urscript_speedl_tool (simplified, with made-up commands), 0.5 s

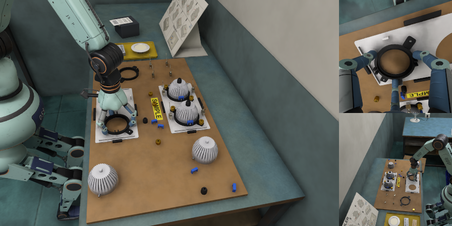R -163 605 587, 0 100 0, 55 0 84, 89, tips 0 -54 147, 45 25 147, -46 25 147. Base. Camera 637, 3 69 73, 100 -4 0

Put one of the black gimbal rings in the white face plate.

speedl(in_tool([0.000, 0.000, 0.003, 0.00, 0.00, 0.00]), a=5)
rq_move(68)
set_thumb([0.000, -0.041, 0.001])
set_index([0.045, 0.025, 0.001])
set_middle([-0.046, 0.026, 0.001])
set_base([0.000, 0.000, 0.000])
